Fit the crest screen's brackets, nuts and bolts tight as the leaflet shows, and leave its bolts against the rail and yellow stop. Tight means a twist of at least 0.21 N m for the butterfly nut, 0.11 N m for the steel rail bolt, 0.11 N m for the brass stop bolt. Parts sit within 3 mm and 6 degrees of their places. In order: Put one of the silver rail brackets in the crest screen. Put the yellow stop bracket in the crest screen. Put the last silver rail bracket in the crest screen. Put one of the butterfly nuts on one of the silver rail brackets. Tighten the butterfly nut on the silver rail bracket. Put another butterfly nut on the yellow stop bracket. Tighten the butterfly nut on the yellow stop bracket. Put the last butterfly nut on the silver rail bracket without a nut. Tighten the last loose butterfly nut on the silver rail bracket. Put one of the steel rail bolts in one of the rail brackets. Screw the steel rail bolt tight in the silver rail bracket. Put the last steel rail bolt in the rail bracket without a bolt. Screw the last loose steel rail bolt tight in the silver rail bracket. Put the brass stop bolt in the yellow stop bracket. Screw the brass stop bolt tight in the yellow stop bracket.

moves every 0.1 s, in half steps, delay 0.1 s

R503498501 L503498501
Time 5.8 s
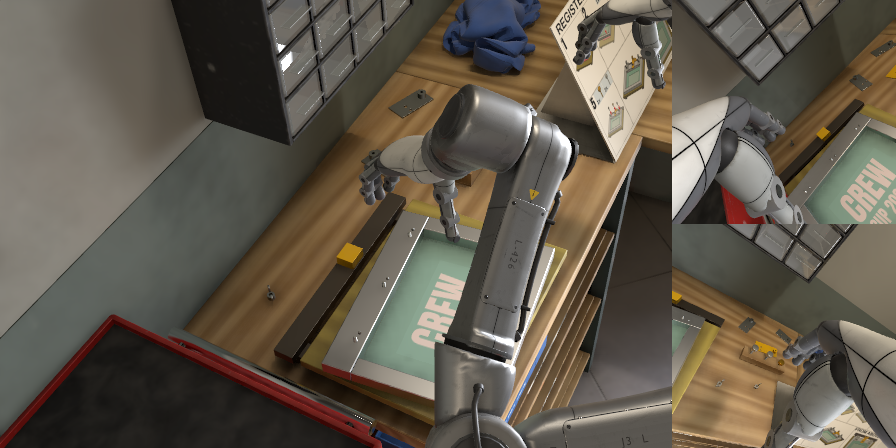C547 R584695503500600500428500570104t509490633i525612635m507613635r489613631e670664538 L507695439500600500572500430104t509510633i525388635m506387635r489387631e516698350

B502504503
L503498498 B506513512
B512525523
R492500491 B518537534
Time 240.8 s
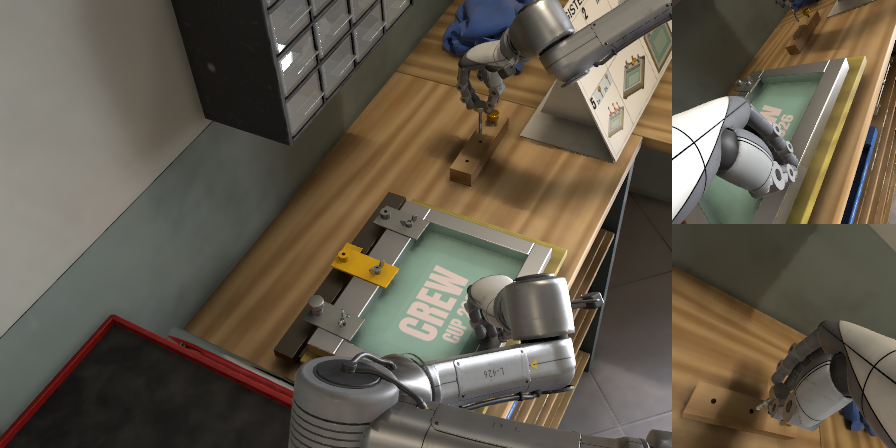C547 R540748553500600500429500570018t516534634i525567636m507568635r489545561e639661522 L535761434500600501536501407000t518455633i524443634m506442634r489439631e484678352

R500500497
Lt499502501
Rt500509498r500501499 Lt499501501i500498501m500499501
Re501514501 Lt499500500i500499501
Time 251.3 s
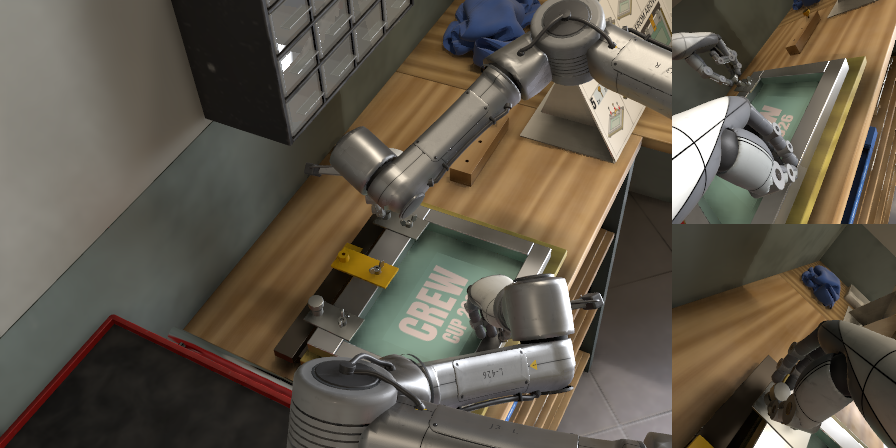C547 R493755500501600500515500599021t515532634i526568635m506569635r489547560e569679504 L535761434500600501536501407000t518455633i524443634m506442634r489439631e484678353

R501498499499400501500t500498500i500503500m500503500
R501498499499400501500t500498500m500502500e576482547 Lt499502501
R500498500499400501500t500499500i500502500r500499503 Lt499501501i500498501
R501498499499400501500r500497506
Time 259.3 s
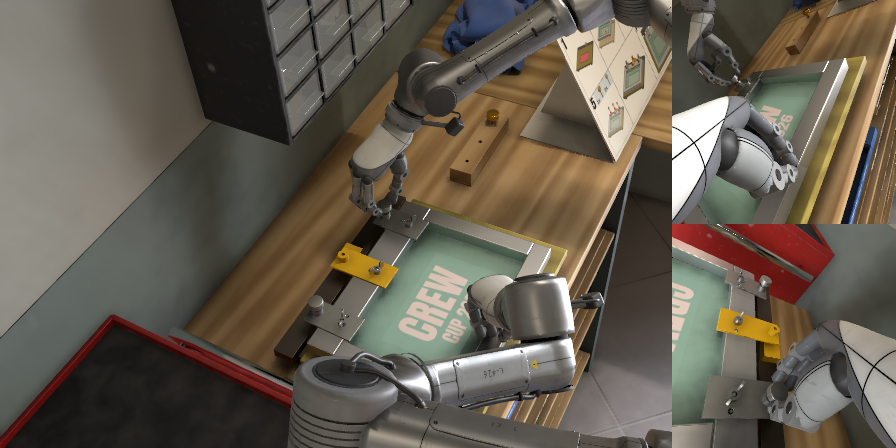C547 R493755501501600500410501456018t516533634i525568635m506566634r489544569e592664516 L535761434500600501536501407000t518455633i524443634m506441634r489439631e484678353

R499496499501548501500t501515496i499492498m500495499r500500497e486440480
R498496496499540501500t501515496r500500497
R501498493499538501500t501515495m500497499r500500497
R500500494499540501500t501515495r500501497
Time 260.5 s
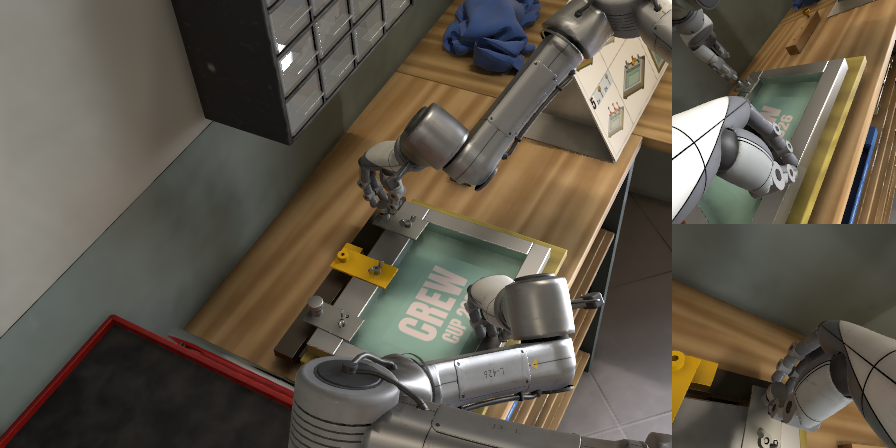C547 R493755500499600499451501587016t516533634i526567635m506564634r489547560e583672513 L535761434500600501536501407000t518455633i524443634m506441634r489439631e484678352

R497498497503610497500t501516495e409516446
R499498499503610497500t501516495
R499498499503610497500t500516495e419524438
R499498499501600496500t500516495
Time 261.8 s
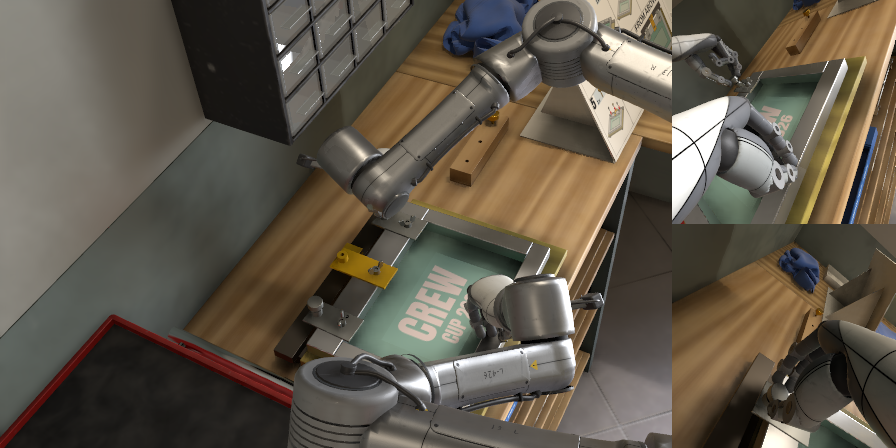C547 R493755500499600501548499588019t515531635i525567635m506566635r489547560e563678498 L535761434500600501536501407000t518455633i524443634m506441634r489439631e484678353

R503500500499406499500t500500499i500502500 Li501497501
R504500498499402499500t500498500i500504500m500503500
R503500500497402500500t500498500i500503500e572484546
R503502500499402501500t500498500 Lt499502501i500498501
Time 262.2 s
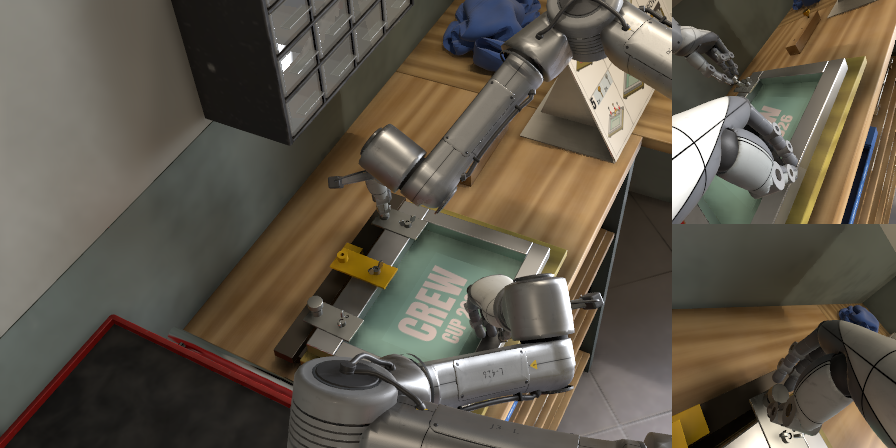C547 R493755500501600501476499597024t515530634i525570635m507568635r489547560e578672510 L535761434500600501536501407000t518455633i524443634m506441634r489439631e484678353

R503500500499402501500i500501500m500502500r500498504 Lt499501500
R503500500497402500500t500501500m500502500r500499505e571490534 Li500499501
R503500500497402500500t500501500r500499506
R503500500499402501500r500499506
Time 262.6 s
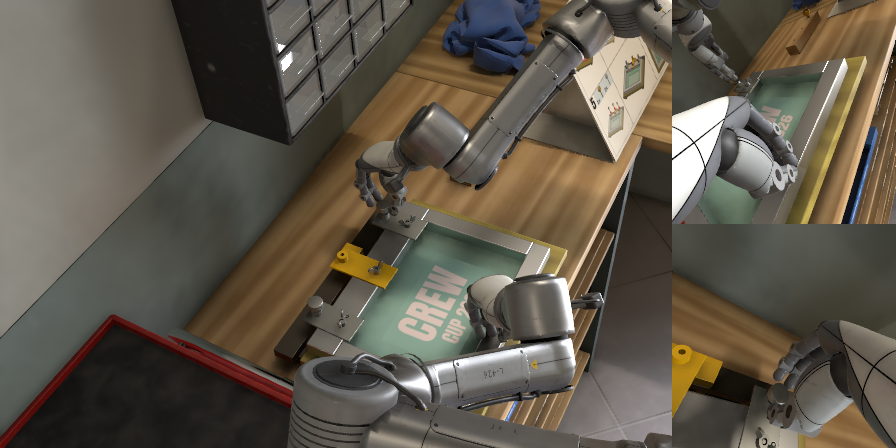C547 R493755500501600501417500556027t515529634i525572635m507571635r489545564e593670517 L535761434500600501536501407000t518456633i524443634m506442634r489439631e484678353

R503502500499404501500r500499505e523468504 Lt500498500i500499501m500499501
R500500500497410500500r500498504 Li500499500
R499496501497430500500
R497494503499452501500e464448471 Lt500499500
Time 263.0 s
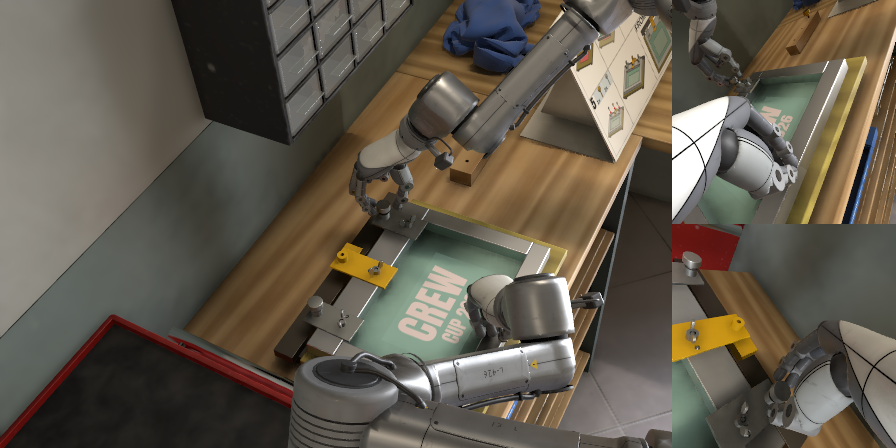C547 R493755500501600501400501491027t515529634i525572635m507572635r489544570e593659515 L535761434500600501536501407000t518456633i524443634m506442634r489439631e484678352

R496494504499462501500e479486487 Lt499501500i500499501
R499498499500464500500
R501500496501460499500
R503502497501446499500
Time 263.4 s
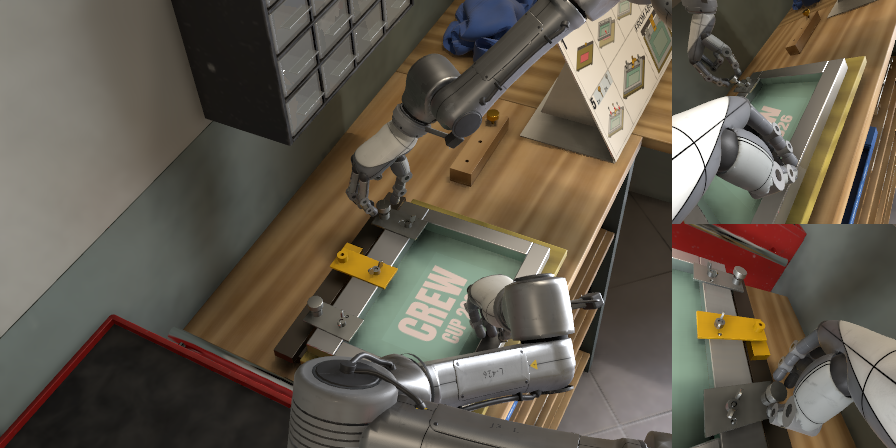C547 R493755501499600501408500462027t515529634i525572635m507572635r489543571e592662515 L535761434500600501536501407000t518456633i524443634m506442634r489439631e484678353

R501498499500430497500
R501498496499438499500
R501498496497466500500
Lt500499500
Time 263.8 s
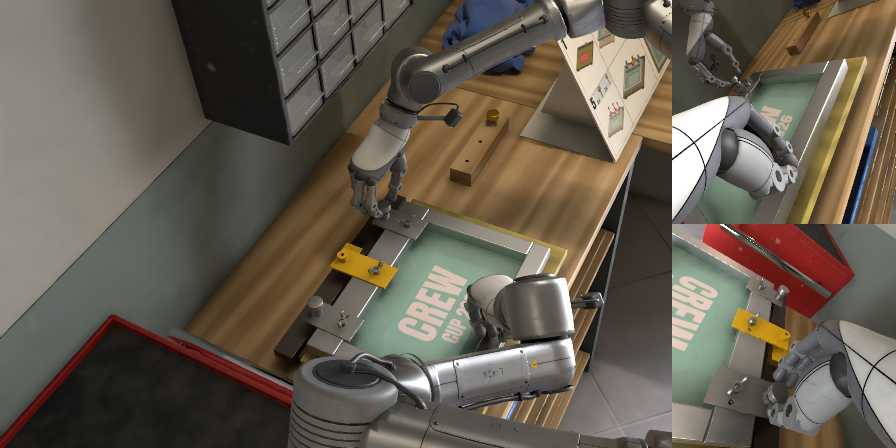C547 R493755500499600500432500427027t515529634i525572635m507572635r489543571e590675516 L535761434500600501536501407000t518456633i524444634m506443634r489439631e484678352

hold
hold
R499500499501504499500t500502500i500497500m500498500
R499500499501508499500t501504500i500496500m500496500 Lt500500501
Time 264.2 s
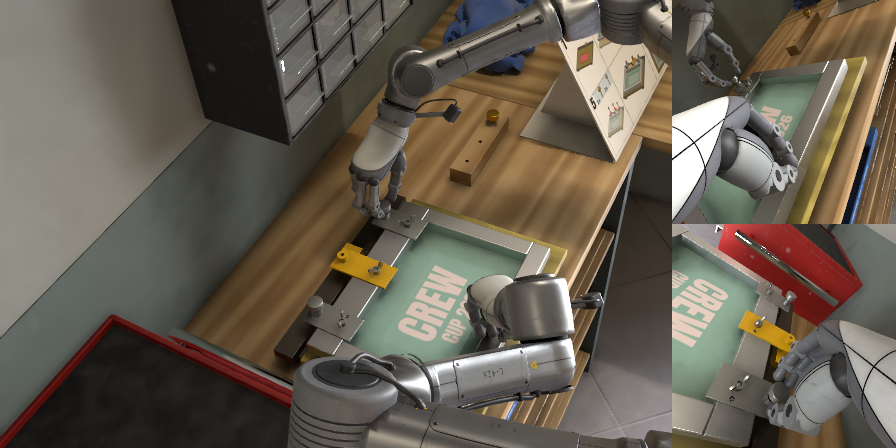C547 R493755500500600500432500426026t515529634i525572635m507572635r489543571e590675516 L535761434500600501536501407000t518456633i524444634m506442634r489439631e484678352

R500498500500516500500i500495500m500496500 Lt499501501i501498501m500498501
R501498499500524500500t501503500i500496500m500496500
R501498499501536501500t500501500i501500500m499500500e507464498 Lt499502501i501497501
R500500500501546501500t500504499i500498499m500498499 Lt499503501
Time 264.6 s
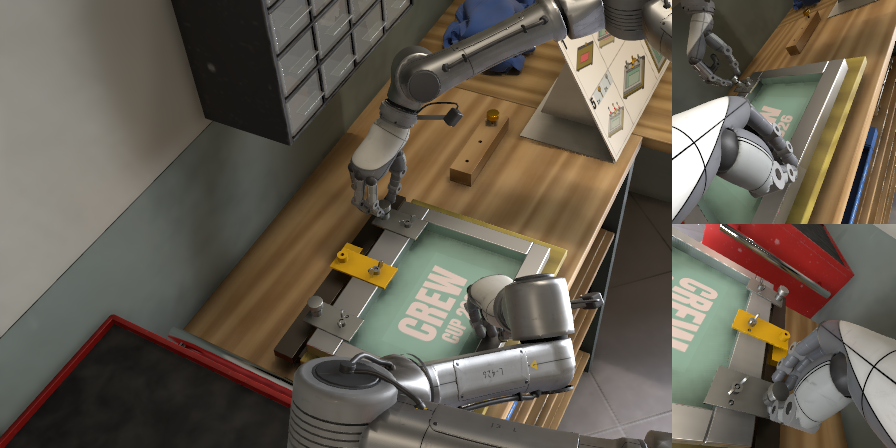C547 R493755500500600500425500434020t516532634i526568636m507568635r489543571e592673517 L535761434500600501536501407000t518455633i524443634m506442634r489439631e484678352

R500500500500550500500t501511497i499495498m500495498r500500497
R499498499500550500500t501515495i498492497m500493497 Lm500498501
R499498499501546501500t501514496r500500497e479436479 Lt499504501
R501498496500540500500t501514496i498492498r500500497
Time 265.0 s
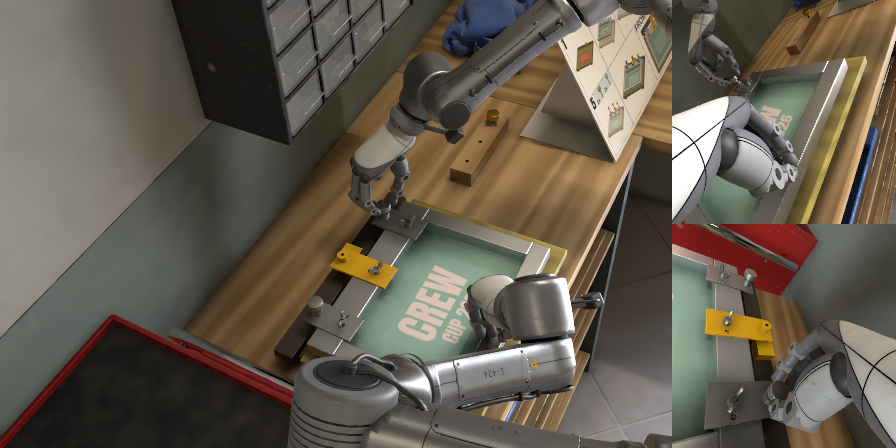C547 R493755501500600500405500469017t516534633i526568635m507566634r489543568e591657513 L535761434500600501536501407000t518455633i524443634m506442634r489439631e484678353

R503498494499536501500t501513496m500496499r500500497
R501498496499536501500t501514496i499492498r500500497
R500498497500538500500t501513496r500501497
R500500497501540501500t500513496m500495498r500501497
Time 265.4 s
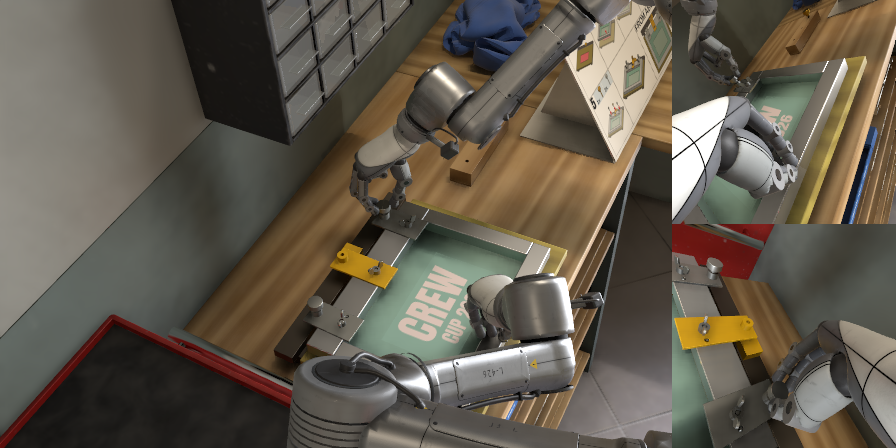C547 R493755501501600500400501496017t516534634i526568635m507566635r489543565e595663517 L535761434500600501536501407000t518456633i524443634m506442634r489439631e484678353

R498500496501562501500t500513496r500501497e499540507
R500500497500590500500t500513496r500501498
R497498497500606500500t500513496e454530486
R497498497500610500500t500513496r500502499
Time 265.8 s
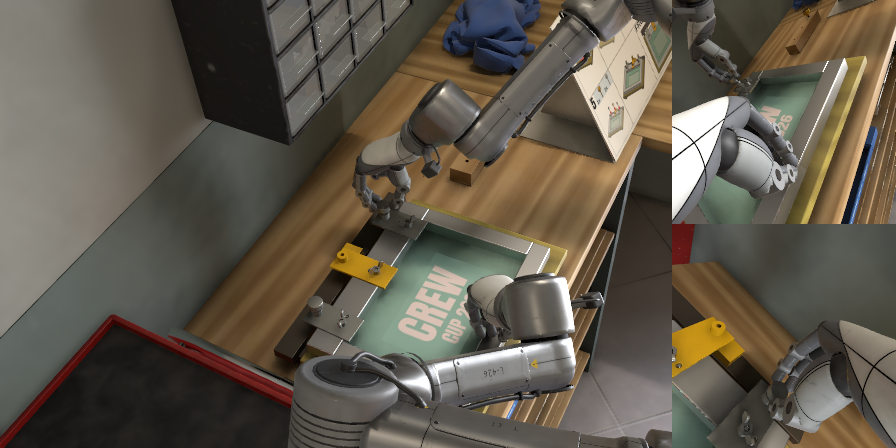C547 R494755500500600500412500547016t516534634i526568635m507566634r489545561e592670517 L535761434500600501536501407000t518455633i524443634m506442634r489439631e484678352

R497498497503610500500t500514496m500496499e419514462
R499498499501610499500t501514496
R499498499501610499500t501515496m500497499e408516447
R499498499503610497500t501515495
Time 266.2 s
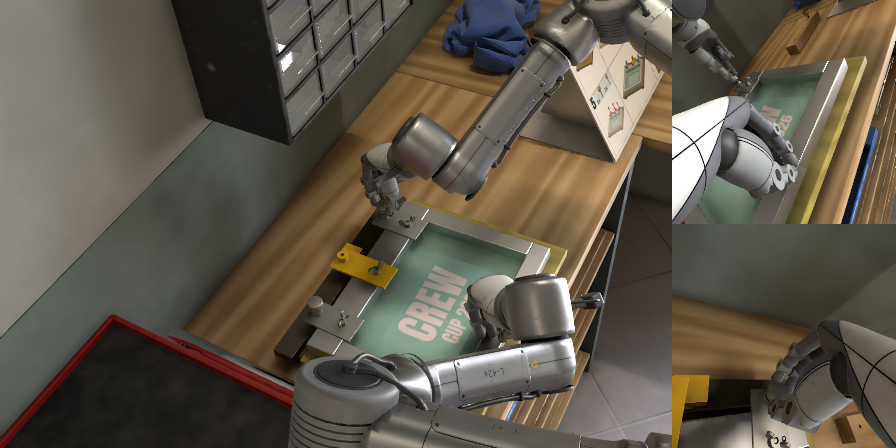C547 R493755500499600499473501596017t516533634i526566635m507565634r489546561e576673508 L535761434500600501536501407000t518455633i524443634m506442634r489439631e484678353

R499500499501610496500t501516495i499494498e416524438
R499500499500608497500t501516495m500498499
R499498499500574497500t501516495
R500498500501530496500t501516495
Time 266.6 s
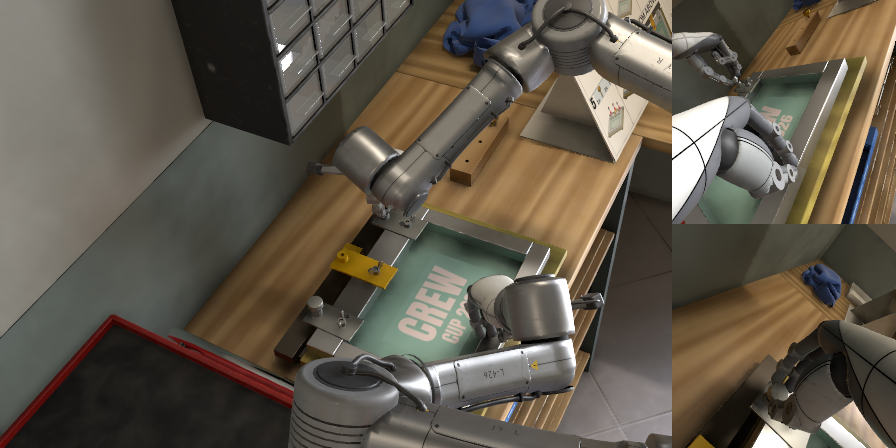C547 R493755500498600500548501588017t516533634i526566635m507565634r489546561e563677498 L535761434500600501536501407000t518455633i524443634m506441634r489439631e484678353

Rt501515496 Lt499503501
Rt501515496
Rt500513496i499495498
R499500501499498499500t500505499i499498500m500499500
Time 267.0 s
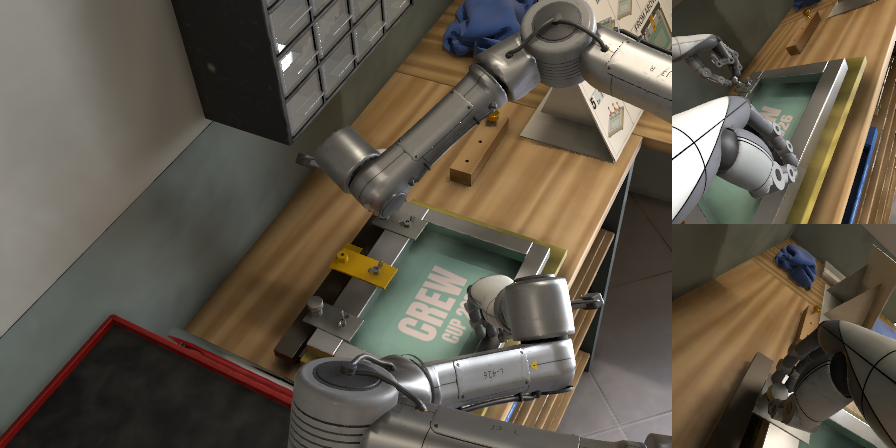C547 R493755500500600501553500585017t516533634i526567635m507566634r489546561e562678497 L535761434500600501536501407000t518455633i524443634m506441634r489439631e484678353

R499500501499490499500t500499500i500501500m500501500
R500498503499460499500
R501500501499426499500t500499500e542480535
R503500500500406500500i500501500m500500499
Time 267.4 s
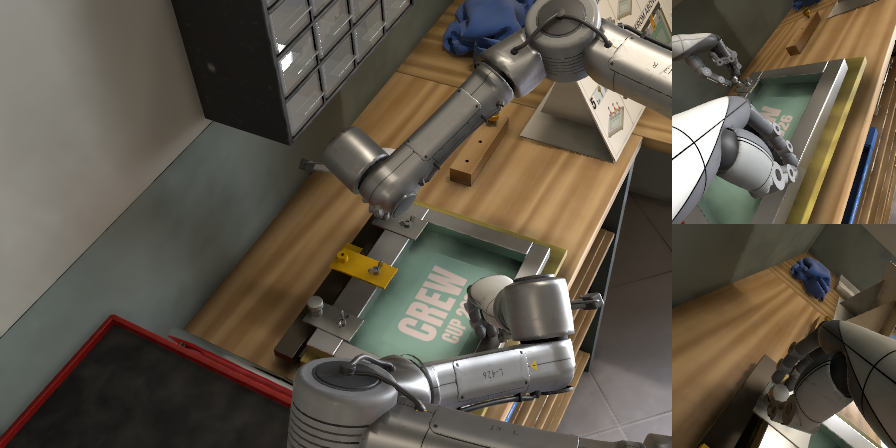C547 R493755500500600500526500596021t515531634i526567635m507567635r489546561e566675501 L535761434500600501536501407000t518455633i524443634m506441634r489439631e484678353

R504500498500402500500t500499500i500503500m500502500
R504500498499402499500t500499499m500503500e571486547
R503500500499402499500t500499499m500502500
R503500500497402500500e575490543
